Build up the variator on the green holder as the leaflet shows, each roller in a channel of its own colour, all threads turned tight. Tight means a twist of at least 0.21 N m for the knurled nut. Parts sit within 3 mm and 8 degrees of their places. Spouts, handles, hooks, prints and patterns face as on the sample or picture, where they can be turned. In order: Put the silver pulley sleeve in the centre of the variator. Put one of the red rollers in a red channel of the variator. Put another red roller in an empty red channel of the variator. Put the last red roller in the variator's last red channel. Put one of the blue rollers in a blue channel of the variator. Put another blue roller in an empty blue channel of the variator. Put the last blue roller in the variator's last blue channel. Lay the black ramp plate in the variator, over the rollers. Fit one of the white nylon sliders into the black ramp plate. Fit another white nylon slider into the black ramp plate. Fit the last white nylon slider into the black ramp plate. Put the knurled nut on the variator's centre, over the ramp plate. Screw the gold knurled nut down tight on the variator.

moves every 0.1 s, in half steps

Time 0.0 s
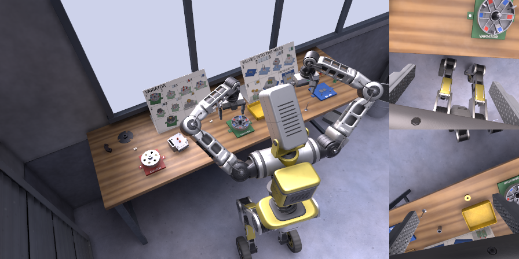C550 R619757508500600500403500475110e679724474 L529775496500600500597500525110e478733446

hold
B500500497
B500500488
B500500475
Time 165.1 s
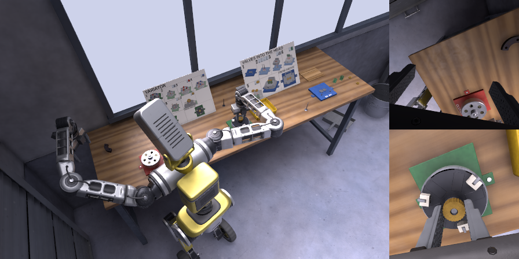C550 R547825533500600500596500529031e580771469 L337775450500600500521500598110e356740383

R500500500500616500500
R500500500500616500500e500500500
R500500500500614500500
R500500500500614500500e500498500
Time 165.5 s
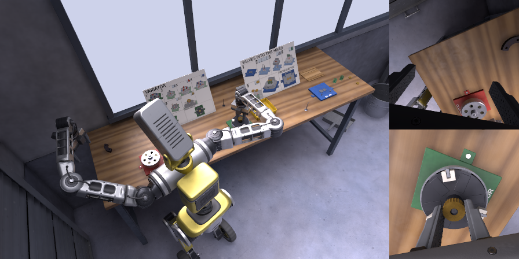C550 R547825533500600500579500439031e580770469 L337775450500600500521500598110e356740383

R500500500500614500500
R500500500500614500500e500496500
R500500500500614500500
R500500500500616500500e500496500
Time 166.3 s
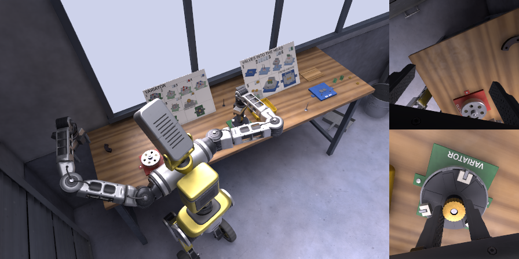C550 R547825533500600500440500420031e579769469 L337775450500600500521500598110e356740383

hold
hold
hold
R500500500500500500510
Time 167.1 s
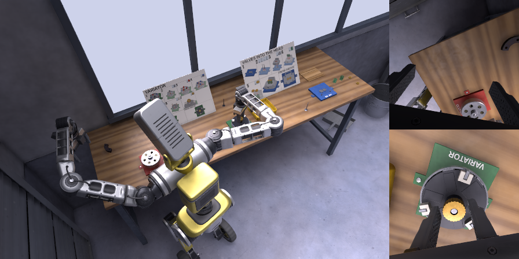C550 R547825533500600500453500412041e579769469 L337775450500600500521500598110e356740383

R500500500500396500500e499506503
R500500500500388500500
R500500500500386500500e499508503
R500500500500386500500
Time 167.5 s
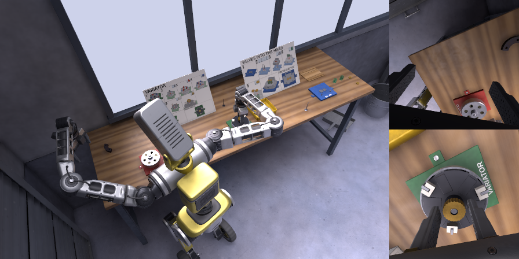C550 R547825533500600500530500405041e579770469 L337775450500600500521500598110e356740383

R500500500500386500500e499506503
R500500500500386500500
R500500500500386500500e500504500
R500500500500386500500
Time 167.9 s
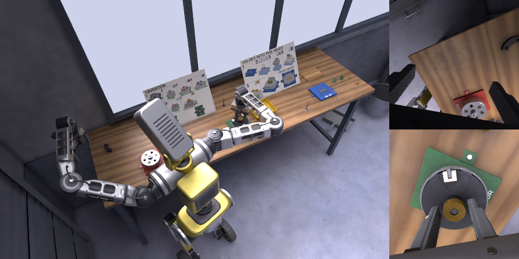C550 R547826533500600500591500460041e580770469 L337775450500600500521500598110e356740383

R500498500500386500500e500504500
R500500500500386500500
R500500500498386501500e502508499
R500500500498386501500
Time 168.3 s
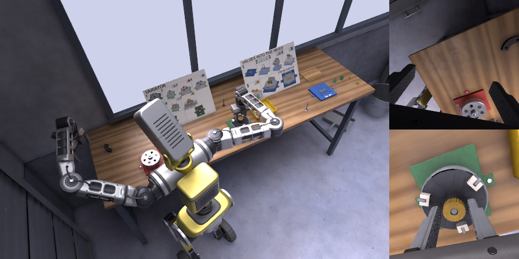C550 R547825533500600500591500542041e580771469 L337775450500600500521500598110e356740383

R500500500500384500500
R500502500500384500500e500504500
R500500500501386502500
R500500500500386500500e499508503
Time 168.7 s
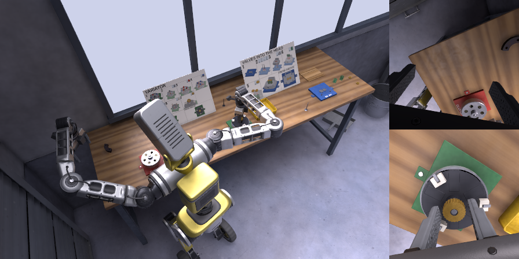C550 R547825533500600500528500596041e580772469 L337775450500600500521500598110e356740383

R500500500500386500500
R500500500498386501500e499502503
R500500500498386501500
R500500500500386500500e499504503
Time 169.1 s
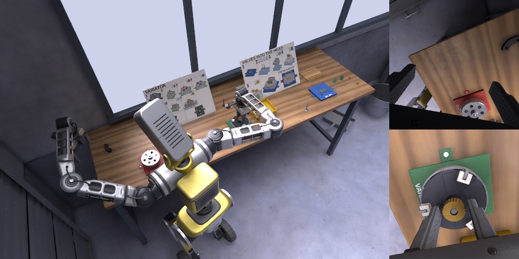C550 R547825533500600500447500585041e580772469 L337775450500600500521500598110e356740383

R500500500500386500500
R500500500500386500500e500502500
R500500500500388500500
R500500500500404500500e499506503
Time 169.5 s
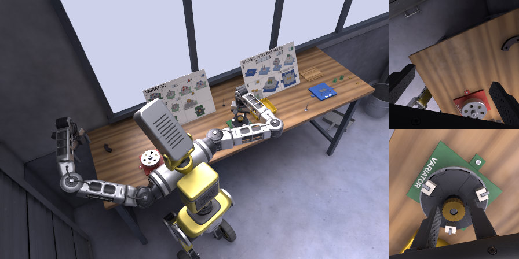C550 R547825533500600500404500527041e580773469 L337775450500600500521500598110e356740383

R500500500500426500460
R500500500500458500500
hold
hold
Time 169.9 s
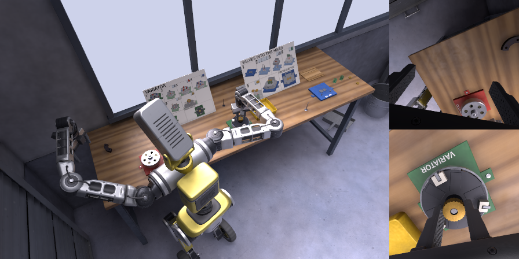C550 R547825533500600500402500482031e580773469 L337775450500600500521500598110e356740383

R500500500500504500500
R500500500500528500500
R500500500500558500500
R500500500500586500500e500500500
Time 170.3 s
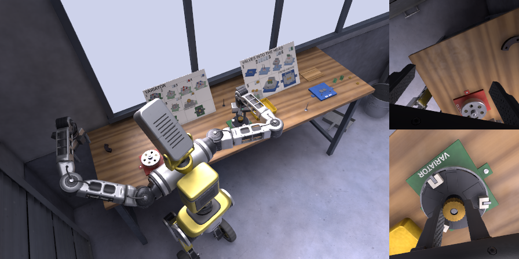C550 R547825533500600500400500503031e580772469 L337775450500600500521500598110e356740383

R499500498500604500500
R499500498500612500500e500504500
R499500498500614500500
R499500498500614500500e500500500
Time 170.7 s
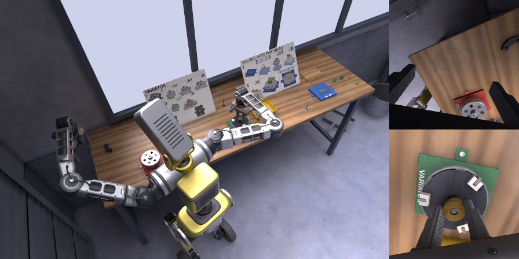C550 R547825533500600500425500566031e580772469 L337775450500600500521500598110e356740383

R500500500500614500500
R500500500500614500500e500500500
R500500500500616500500
R498500501500616500500e500498500
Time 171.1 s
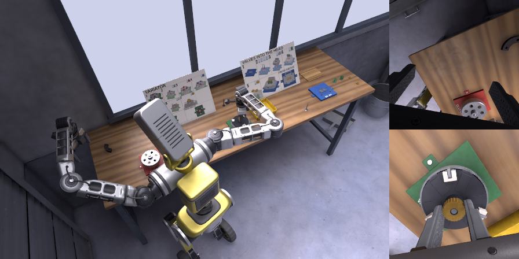C550 R547826533500600500500500600031e580772469 L337775450500600500521500598110e356740383

R498500501500614500500
R498500501500614500500e500498500
R498500501500614500500
R500500500499614498500e499498503
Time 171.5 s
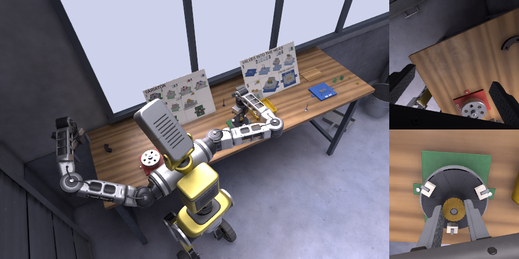C550 R547826533500600500582500557031e580771468 L337775450500600500521500598110e356740383

R500500500499614498500
R498500501500614500500e499502503
R500500500502616499500
R500500500501616497500e500496500
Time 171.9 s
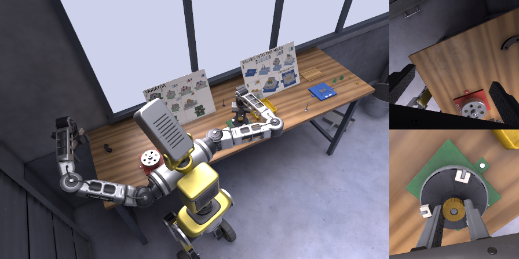C550 R547826533500600500597500476031e580771468 L337775450500600500521500598110e356740383

R500500500499614498500
R500500500500614500500e500500500
R500500500500614500500
R500500500499614498500e499500505
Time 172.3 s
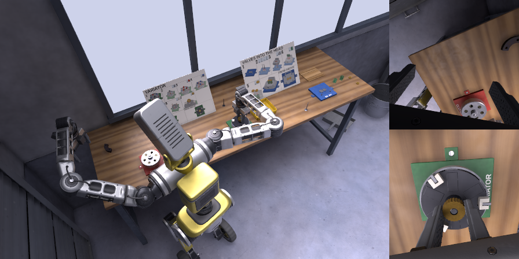C550 R547826533500600500547500412031e580770468 L337775450500600500521500598110e356740383

R500500500499614498500
R500500500500614500500
R500500500500612500500e500498500
R500500500500596500500
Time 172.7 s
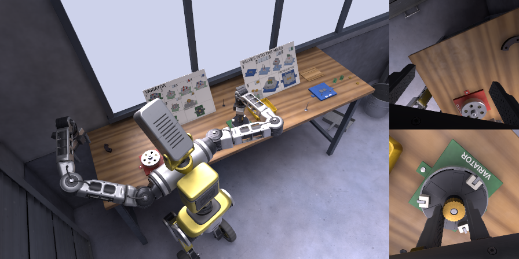C550 R547826533500600500465500406031e579769469 L337775450500600500521500598110e356740383

R500500500500574500500
R500500500500542500500
R500500500500516500500
hold
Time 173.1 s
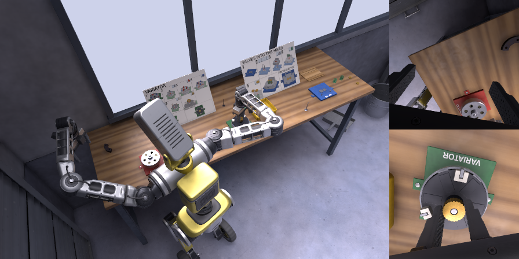C550 R547826533500600500435500424031e579768469 L337775450500600500521500598110e356740383

hold
R500500500500500500511
R500500500500494500500
R500500500500470500500e499506503
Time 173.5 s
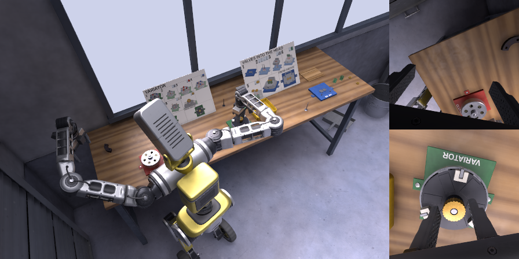C550 R547826533500600500436500423042e579768469 L337775450500600500521500598110e356740383

R500500500500442500500
R500500500500414500500e499506503
R500500500500394500500
R500500500500386500500e500504500
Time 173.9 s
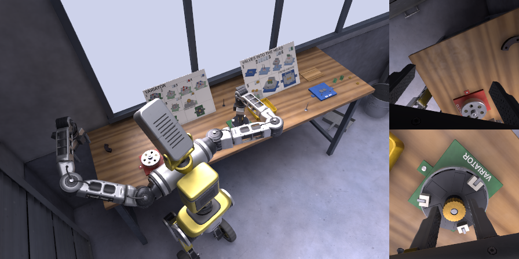C550 R547826533500600500479500402042e579769469 L337775450500600500521500598110e356740383

R500500500500384500500
R500498500500384500500e500504500
R500498500498384501500
R500500500498384501500e502510499
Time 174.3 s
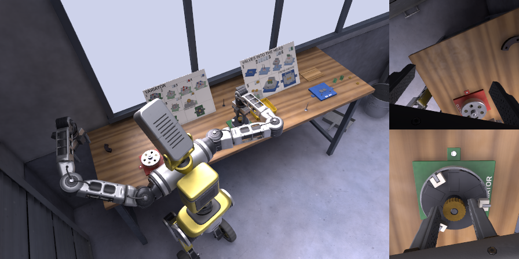C550 R547826533500600500569500427042e579770469 L337775450500600500521500598110e356740383

R500502500500384500500
R500500500501384502500
R500500500500384500500e502506496
R500500500500384500500
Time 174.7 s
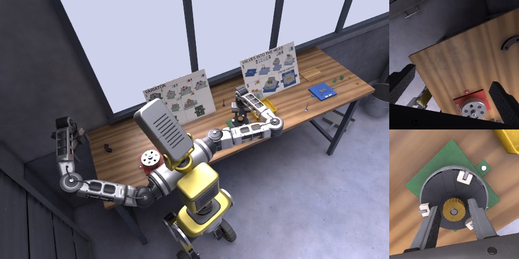C550 R547826533500600500600500504042e580771469 L337775450500600500521500598110e356740383

R500500500500382500500
R500500500500384500500e500504500
R500500500500384500500
R500500500500384500500e500506500
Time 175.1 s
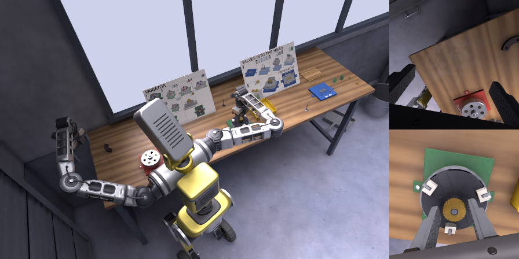C550 R547826533500600500561500579042e580772469 L337775450500600500521500598110e356740383

R500500500500384500500
R500500500498384501500e499504503
R500500500498384501500
R500500500500384500500e500502500
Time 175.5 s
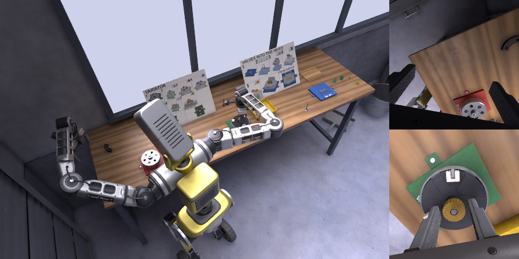C550 R547826533500600500480500598042e580772469 L337775450500600500521500598110e356740383

R500500500500386500500
R500500500500402500500e499506503
R500500500500424500460
R500500500500458500500
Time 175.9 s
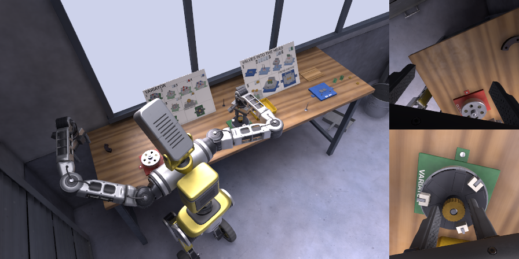C550 R547826533500600500420500561034e580773469 L337775450500600500521500598110e356740383

R500500500500486500500
hold
hold
hold
R500500500500526500500
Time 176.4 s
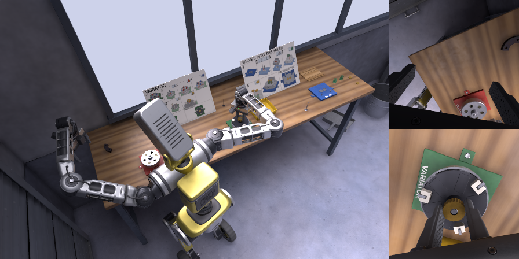C550 R547826533500600500417500555030e580773469 L337775450500600500521500598110e356740383

R500500500500556500500
R500500500500580500500e499502503
R500500500500596500500
R500500500500604500500e500500500
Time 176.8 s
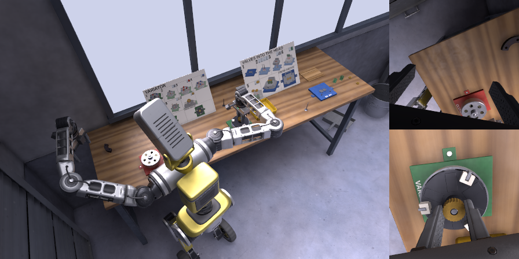C550 R547826533500600500458500591030e580772469 L337775450500600500521500598110e356740383

R500500500500600500500
R500500500500496500500
hold
hold
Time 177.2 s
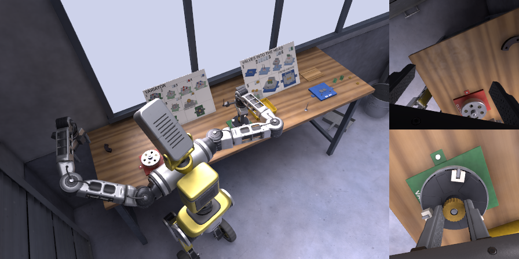C550 R547826533500600500474500597030e580771469 L337775450500600500521500598110e356740383

hold
hold
R500500500500512500500e499508503
R500500500500524500500
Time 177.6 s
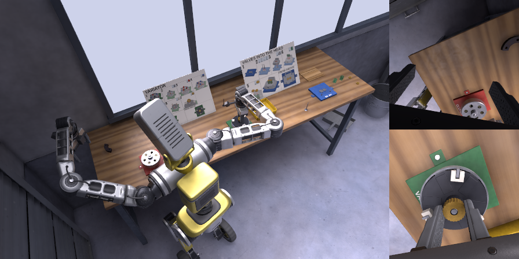C550 R547826533500600500477500597030e580772469 L337775450500600500521500598110e356740383

R500500500500536500500
R500500500500542500500
R500500500500540500500
R500500500500532500500
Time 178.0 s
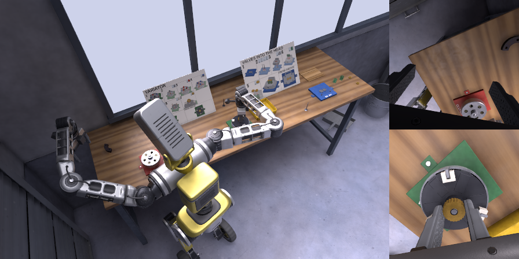C550 R547826533500600500505500600030e580771469 L337775450500600500521500598110e356740383

R500500500500518500500
hold
hold
R500500500500512500500
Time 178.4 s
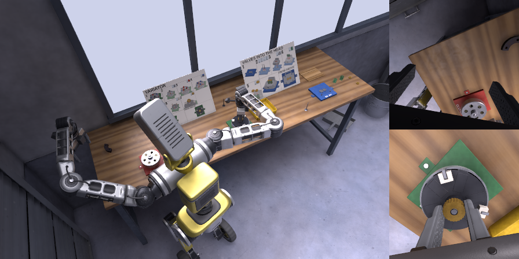C550 R547826533500600500514500599030e580771469 L337775450500600500521500598110e356740383

R500500500500524500500e499506503
R500500500500536500500
R500500500500542500500
R500500500500540500500
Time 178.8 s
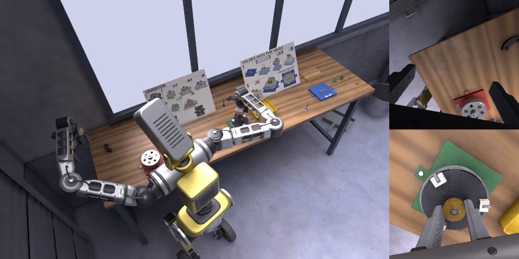C550 R547826533500600500540500592030e580771469 L337775450500600500521500598110e356740383

R500500500500530500500
R500500500500516500500
R500500500500506500500
hold
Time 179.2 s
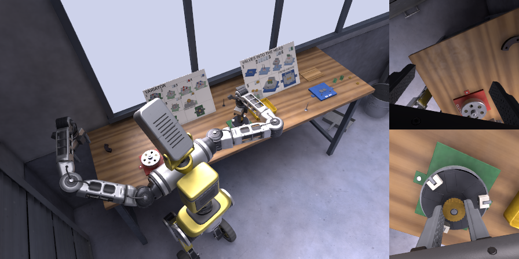C550 R547826533500600500550500587030e580771469 L337775450500600500521500598110e356740383

hold
R500500500500516500500
R500500500502534499500e500508500
R500500500502550499500
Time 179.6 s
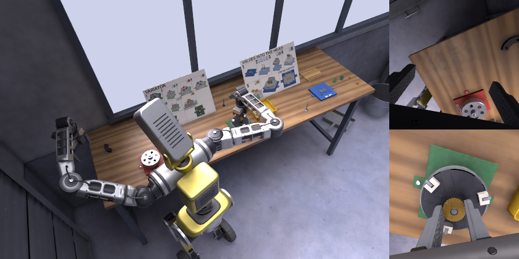C550 R547826533500600500564500577031e580771469 L337775450500600500521500598110e356740383

R500500500500558500500
R500500500500554500500
R500500500500544500500
R500500500500530500500
